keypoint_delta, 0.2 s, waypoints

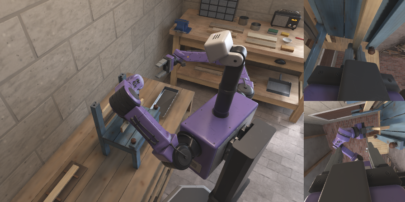R 37 786 1076, -64 0 -77, 0 100 0, 66. L -131 902 793, -22 86 -46, 91 1 -42, 11. Base. Camera 1196, 0 69 72, 100 0 0

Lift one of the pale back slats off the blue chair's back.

R500500500 L517547492490500506511501497 B500500500
